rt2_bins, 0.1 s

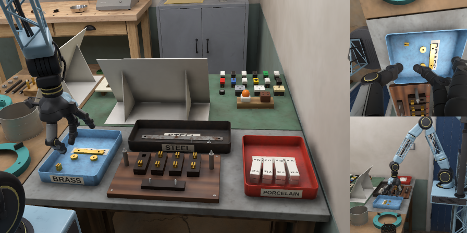R 520 100 96, 1 0 -100, 100 -9 1, 25, tips 0 -26 175, 30 111 168, 0 22 177, -30 110 168. Camera -278 -450 686, 84 20 -50, 20 -98 -6

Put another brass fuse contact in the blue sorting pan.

0 129 104 129 128 127 131 211 128 128 128 128 131 126 128 129 129 128 130 126
